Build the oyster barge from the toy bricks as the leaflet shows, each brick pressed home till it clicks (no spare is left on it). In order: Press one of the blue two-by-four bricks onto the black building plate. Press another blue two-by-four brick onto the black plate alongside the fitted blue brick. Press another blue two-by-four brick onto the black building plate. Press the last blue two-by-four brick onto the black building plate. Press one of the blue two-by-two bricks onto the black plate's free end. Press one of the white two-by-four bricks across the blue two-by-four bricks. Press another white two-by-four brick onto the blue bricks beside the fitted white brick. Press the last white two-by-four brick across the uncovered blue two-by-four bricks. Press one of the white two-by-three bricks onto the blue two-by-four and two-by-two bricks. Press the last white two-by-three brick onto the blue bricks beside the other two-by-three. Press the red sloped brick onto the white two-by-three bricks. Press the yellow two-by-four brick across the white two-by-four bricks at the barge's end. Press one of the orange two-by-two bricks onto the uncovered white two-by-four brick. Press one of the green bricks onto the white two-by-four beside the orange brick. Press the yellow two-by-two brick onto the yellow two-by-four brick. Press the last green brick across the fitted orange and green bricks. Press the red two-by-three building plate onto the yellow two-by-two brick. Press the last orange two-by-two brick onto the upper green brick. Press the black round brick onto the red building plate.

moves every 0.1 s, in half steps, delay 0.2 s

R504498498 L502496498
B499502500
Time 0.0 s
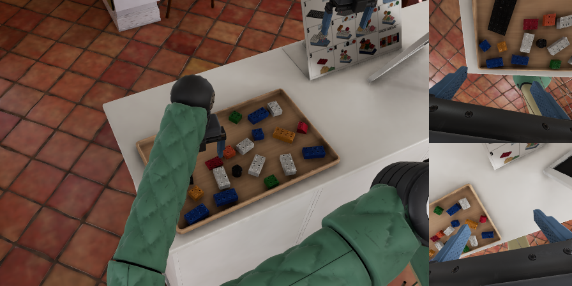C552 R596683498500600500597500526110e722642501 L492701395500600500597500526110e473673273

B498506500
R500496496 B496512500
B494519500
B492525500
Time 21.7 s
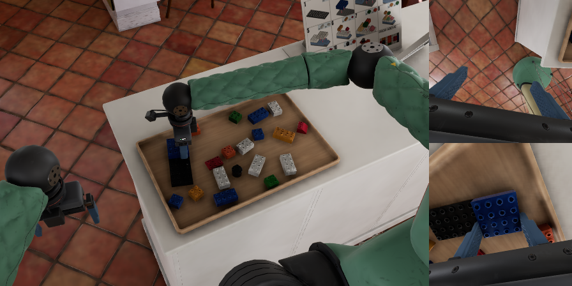C552 R479751441500600500484500599062e604674450 L425701351500600500597500526110e405672230

R504496498500500500506
hold
hold
R504492496
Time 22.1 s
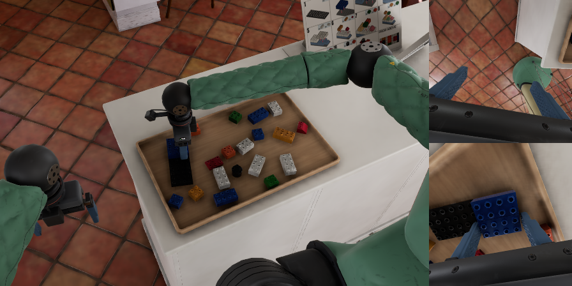C552 R479752441500600500484500599068e604674450 L425702351500600500597500526110e405673230

R504480496
R504466498
R508462502
R516466507500496500500
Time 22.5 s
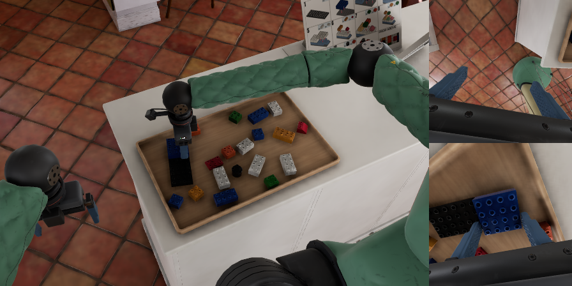C552 R480749441500600500484500599068e605673450 L425701351500600500597500526110e406673229

R539478520500490500500e524488507
R566490536500486500475e549490513
R588498547500482500500e569490516
R597500551500482500500
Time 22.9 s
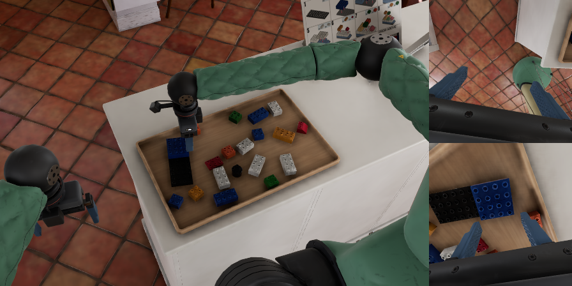C552 R485744444500600500479500598068e609670452 L425701351500600500597500526110e406672229

R599496554500482500500
R601498554500480500500
R599498554500480500500e582492504
R599498554500482500500e580486502
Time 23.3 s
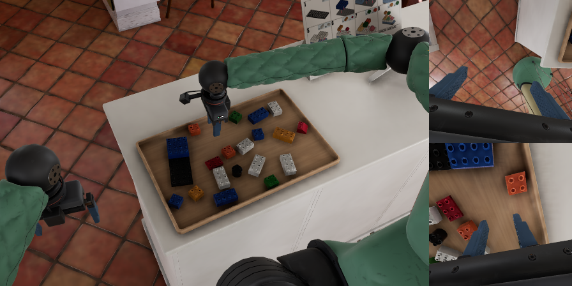C552 R506744456500600500465500594043e629667456 L425701351500600500597500526110e406673229

R599498554500482500500
R595500549500480500500
R582498543500480500500
R566498536500482498500
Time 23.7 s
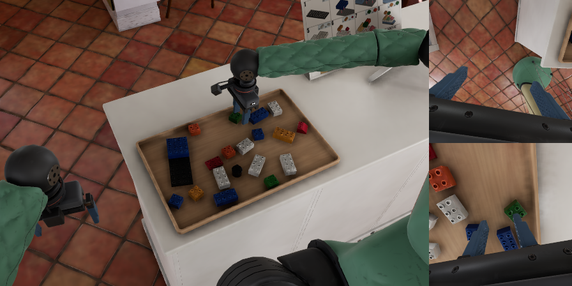C552 R524744466499600500454499589043e649665456 L425701351500600500596500526110e406673229

R545498522500486498500
R527496514500490500500e506494500
R512496505500494500500
R506496500
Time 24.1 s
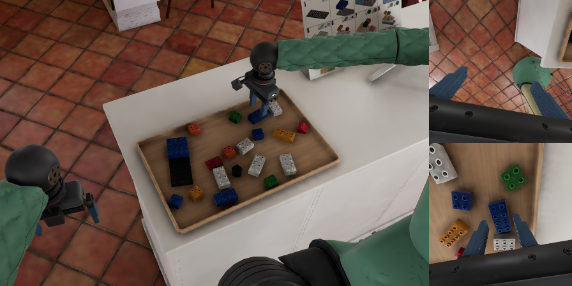C552 R539744474500600500442500581043e661664455 L425701351500600500597500526110e406673229

hold
hold
R500514498
R498528496
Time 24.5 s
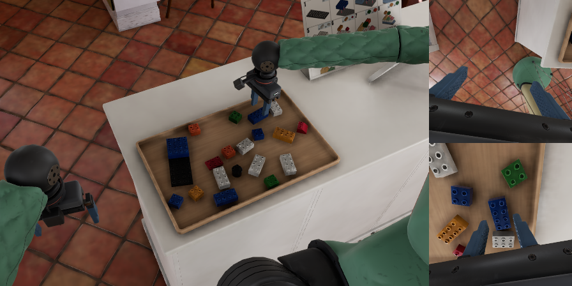C552 R540744475500600500440500580043e663662455 L425701351500600500597500526110e406673229

R500532496
R502524498
R502518498
R502510498
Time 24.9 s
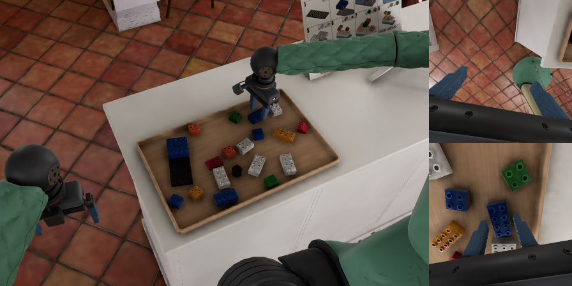C552 R539749475500600500440500580043e662665455 L425701351500600500597500526110e406673229

R504504498
hold
hold
R502496500500500500477
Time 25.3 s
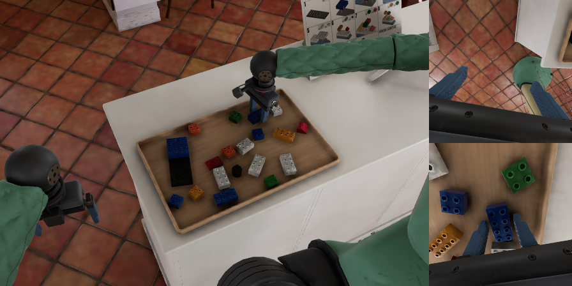C552 R539752475500600500440500580043e661667455 L425701351500600500597500526110e406673229

hold
hold
hold
hold
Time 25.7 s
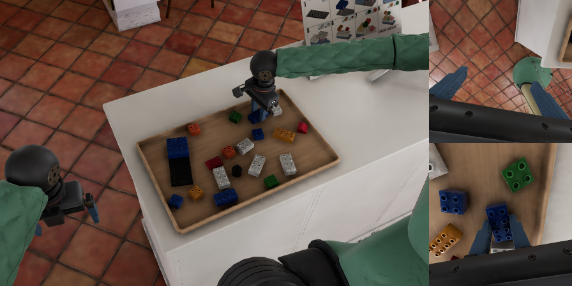C552 R539752475500600500440500580030e661667455 L425701351500600500597500526110e406673229

hold
R502484498
R502468498
R500452496
R495446490500496500500e488474505
R479458477500486500500e472480506
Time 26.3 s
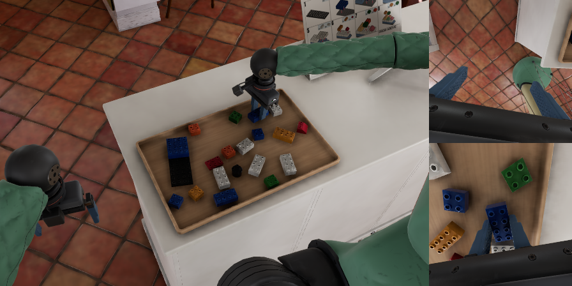C552 R539749475500600500440500580030e662666455 L425701351500600500597500526110e406673229

R460474462500476500500e454492507
R441492447500470500500e435502508
R427496436500466502500
R424498432500466502500
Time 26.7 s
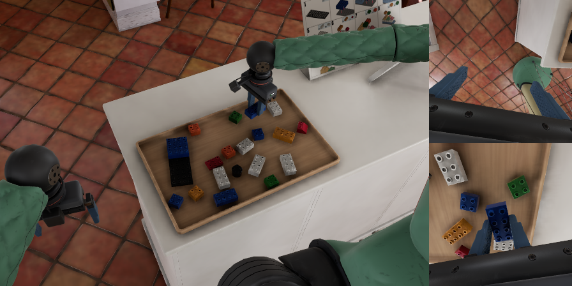C552 R536741471500600500435500576030e658661456 L425701351500600500597500526110e406672229

R424496428500466500500
R426496428500466500500e408502501
R424496430500464502500
R424496432500466502500
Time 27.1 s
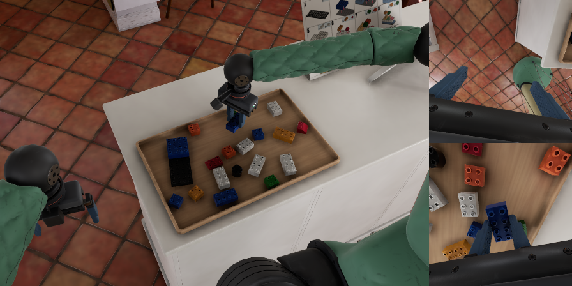C552 R520741458500600500418500557030e643662457 L425702351500600500597500526110e406673229

R426498432500466500500
R428498434500466500500
R433498436500466502500e411506485
R445498445500466502500e425500486
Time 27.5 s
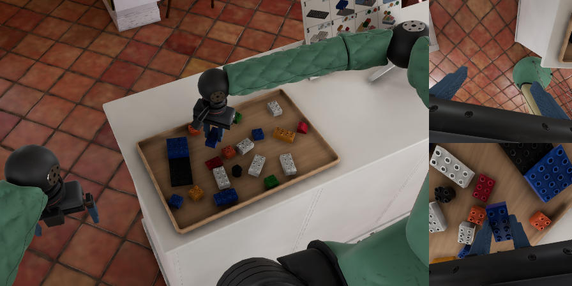C552 R501741441500600500405500531030e625663456 L425701351500600500597500526110e406673229

R452496453502466502500
R462498462500466502500
R469494472500468500500
R481496481500474500500
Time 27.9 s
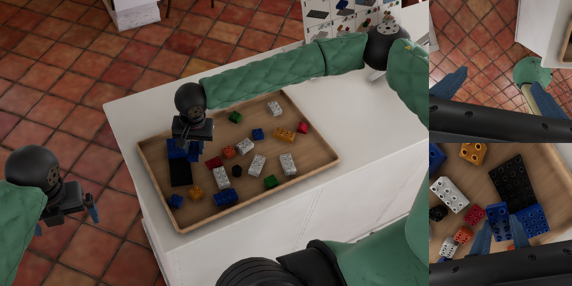C552 R489741430500600500400500508030e610663454 L425702351500600500597500526110e406672229

R491498487500482500500
R496500494500490502500
R500502496
hold
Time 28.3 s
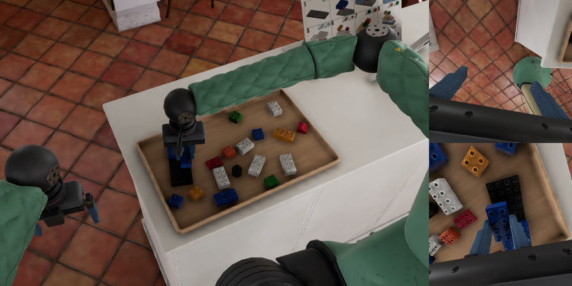C552 R482741425500600500401500486030e605663452 L425702351500600500597500526110e406672229

hold
hold
R502510498
R502524500
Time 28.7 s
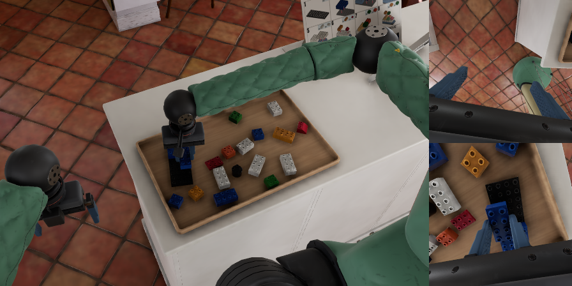C552 R482742424499600500401499484030e604663452 L425701351500600500597500526110e406672229

R502532502
R502528502
R502518500
R502510498
